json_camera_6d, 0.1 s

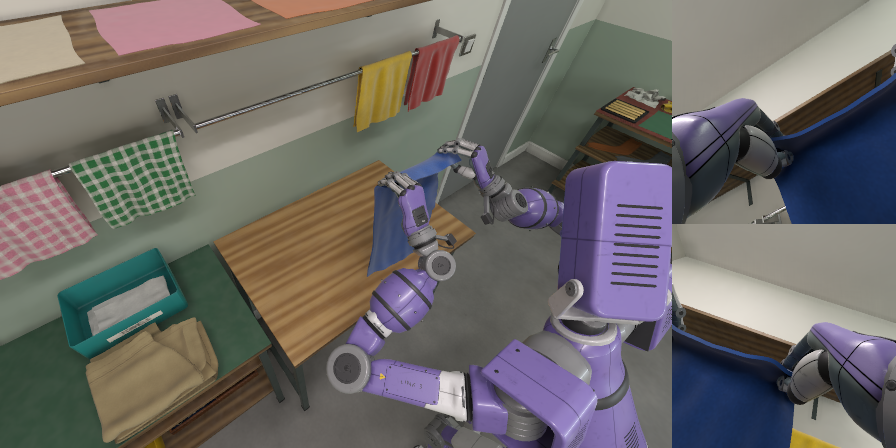R 279 -182 861, -85 -36 39, -3 -71 -71, 0, tips 15 48 120, 20 58 126, 5 57 125, -12 51 121. L 131 -102 787, -53 -59 61, 3 71 70, 0, tips 19 -48 121, 21 -60 126, 5 -51 123, -13 -51 122. Base. Camera 1052, 2 -66 -75
{"right": {"position": [0.279, -0.182, 0.861], "rotation": [-0.530, 0.611, -0.588, -0.030, -0.706, -0.707], "gripper": 0.000, "thumb": [0.015, 0.048, 0.120], "index": [0.020, 0.058, 0.126], "middle": [0.005, 0.057, 0.125], "ring": [-0.012, 0.051, 0.121]}, "left": {"position": [0.131, -0.102, 0.787], "rotation": [0.846, -0.391, 0.363, 0.026, 0.709, 0.705], "gripper": 0.000, "thumb": [0.019, -0.048, 0.121], "index": [0.021, -0.060, 0.126], "middle": [0.005, -0.051, 0.123], "ring": [-0.013, -0.051, 0.122]}, "base": [0.000, 0.000, 0.000]}

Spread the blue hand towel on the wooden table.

{"right": {"position": [0.280, -0.181, 0.860], "rotation": [-0.530, 0.612, -0.588, -0.029, -0.706, -0.708], "gripper": 0.000, "thumb": [0.020, 0.073, 0.106], "index": [0.020, 0.034, 0.115], "middle": [0.005, 0.046, 0.120], "ring": [-0.012, 0.051, 0.121]}, "left": {"position": [0.132, -0.102, 0.785], "rotation": [0.846, -0.391, 0.362, 0.025, 0.708, 0.706], "gripper": 0.000, "thumb": [0.020, -0.073, 0.106], "index": [0.020, -0.035, 0.115], "middle": [0.005, -0.044, 0.120], "ring": [-0.013, -0.051, 0.122]}, "base": [0.000, 0.000, 0.000]}
